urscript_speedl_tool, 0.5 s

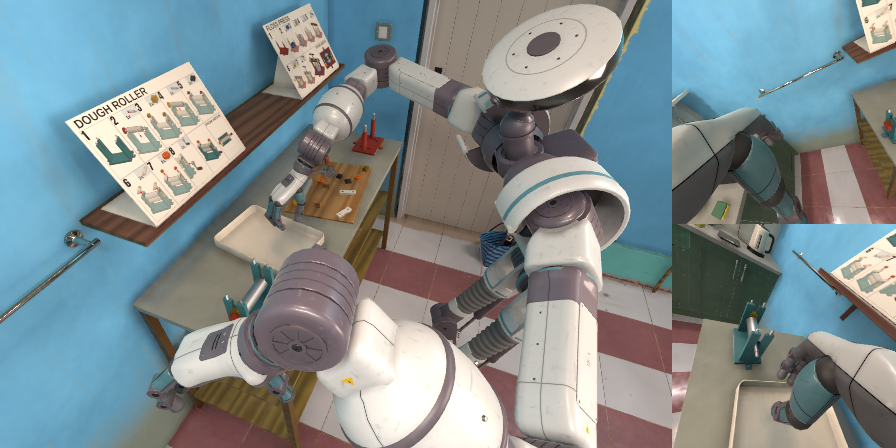R -149 796 906, -1 100 -1, -84 -1 -54, 38, tips 21 28 153, 34 87 154, 9 88 155. L -137 501 222, 0 100 0, 100 0 -1, 119, tips 21 14 152, 30 -130 154, 6 -130 154. Base. Camera 1796, 0 67 75, 100 0 0

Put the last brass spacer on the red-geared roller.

speedl(in_tool([-0.124, -0.204, 0.035, 0.00, -0.01, 0.40]), a=5) # right
rq_move(173) # right
set_thumb([0.000, 0.000, 0.000]) # right
set_index([0.000, 0.000, 0.000]) # right
set_middle([0.000, 0.000, 0.000]) # right
speedl(in_tool([0.000, 0.000, 0.000, 0.00, 0.00, 0.00]), a=5) # left
rq_move(0) # left
set_thumb([0.000, 0.000, 0.000]) # left
set_index([0.000, 0.000, 0.000]) # left
set_middle([0.000, 0.000, 0.000]) # left
set_base([0.000, 0.000, 0.000])
